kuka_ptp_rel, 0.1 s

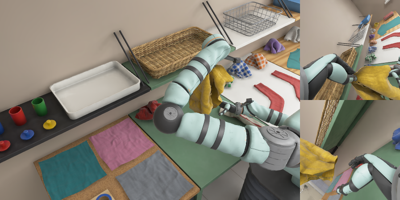R joints 15 13 -19 93 113 -35 15, 480 -8 148, -3 100 9, 100 2 1, 65, tips 12 1 105, 18 78 105, 4 78 106. L joints 93 67 -47 119 106 -77 57, 460 64 453, 18 -19 -97, -68 68 -26, 0, tips 12 -29 105, 16 -40 105, 5 -41 106. Torso joints 239. Base. Camera -129 776 1028, 63 -43 -65, -58 -81 -4

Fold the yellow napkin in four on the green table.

R: PTP_REL {A1 0.68, A2 -1.23, A3 -1.51, A4 -1.03, A5 1.61, A6 2.30, A7 -2.77}
L: PTP_REL {A1 0.29, A2 0.06, A3 0.08, A4 -0.13, A5 0.34, A6 -0.18, A7 -0.01}
SET_torso({t1 -1.0})
